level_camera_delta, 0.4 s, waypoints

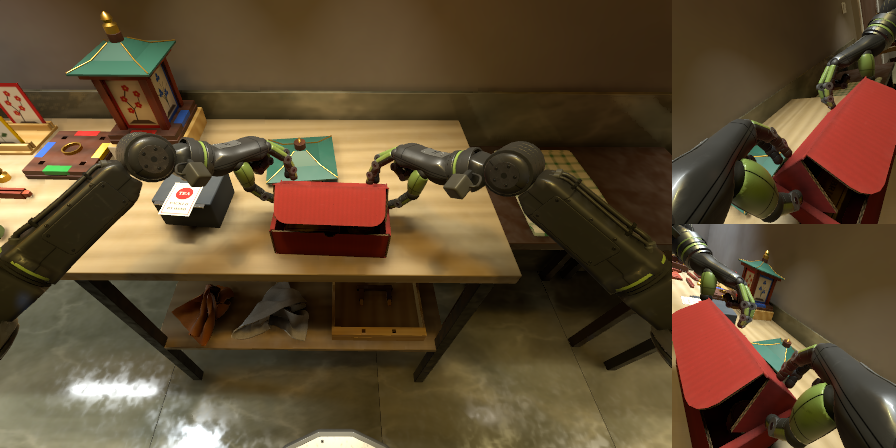R 89 431 441, -46 88 10, -55 -37 75, 41, tips 15 19 124, 24 76 125, 6 75 125, -10 40 66, -22 39 60. L -106 425 450, 47 88 7, -58 37 -72, 40, tips 15 -20 125, 24 -75 126, 6 -75 126, -9 -40 65, -21 -39 59. Base. Head 0 50. Camera 538, 0 77 64, 100 0 0

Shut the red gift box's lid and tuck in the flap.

R504503496500500500518t500491500i500510500m500509500r500500500l500500500 L481480496502498500531t500516500i500485500m500485500r500500501l500500500 B500500500
